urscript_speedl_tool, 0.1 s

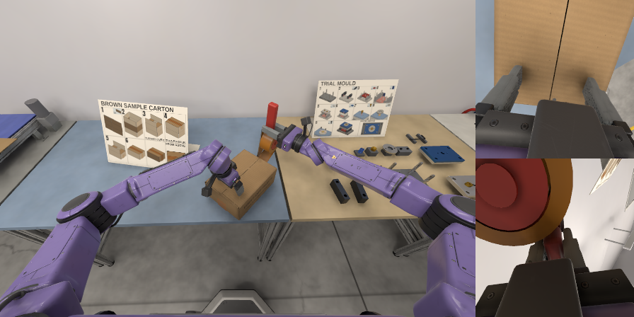R 118 445 557, -75 1 66, -66 4 -75, 26. L -29 573 375, 16 97 19, 75 0 -66, 93. Base. Head 0 49. Camera 692, 0 75 66, 100 0 0

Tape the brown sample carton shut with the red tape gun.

speedl(in_tool([-0.028, 0.003, 0.001, 0.00, 0.02, 0.06]), a=5) # right
rq_move(254) # right
speedl(in_tool([0.000, 0.000, 0.000, 0.00, 0.00, 0.00]), a=5) # left
rq_move(0) # left
set_base([0.000, 0.000, 0.00])
set_head([0.00, 0.00])
